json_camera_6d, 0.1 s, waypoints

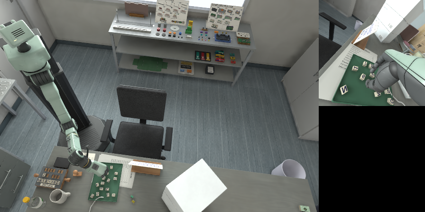R -402 461 1365, -7 54 84, 95 30 -12, 13, tips 19 34 148, 21 80 150, 7 53 90, -13 48 79. Base. Camera 1500, 5 -55 -84
{"arm": {"position": [-0.402, 0.461, 1.365], "rotation": [0.318, -0.785, 0.531, 0.946, 0.302, -0.120], "gripper": 0.013, "thumb": [0.019, 0.034, 0.148], "index": [0.021, 0.080, 0.150], "middle": [0.007, 0.053, 0.090], "ring": [-0.013, 0.048, 0.079]}, "base": [0.000, 0.000, 0.000]}

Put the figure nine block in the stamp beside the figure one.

{"arm": {"position": [-0.386, 0.469, 1.377], "rotation": [0.263, -0.798, 0.542, 0.964, 0.246, -0.106], "gripper": 0.014, "thumb": [0.019, 0.033, 0.148], "index": [0.020, 0.079, 0.150], "middle": [0.008, 0.052, 0.089], "ring": [-0.013, 0.048, 0.079]}, "base": [0.000, 0.000, 0.000]}
